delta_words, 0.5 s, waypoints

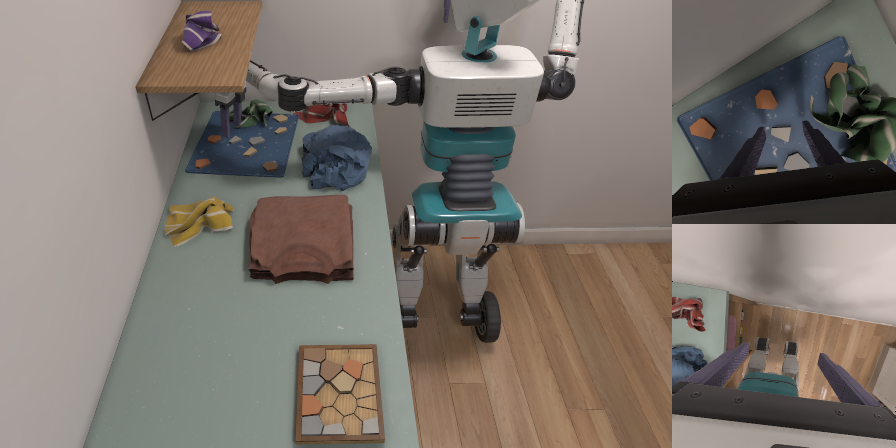R 438 686 1800, 0 100 0, 100 0 4, 128. L -364 1007 1626, -12 99 5, 37 0 93, 68. Base. Camera 1060, 0 67 74, 100 0 0

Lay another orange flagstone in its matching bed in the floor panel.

R right 0 tipaway 0 L left 59 down 8 near 3 tipleft 1 B500500500
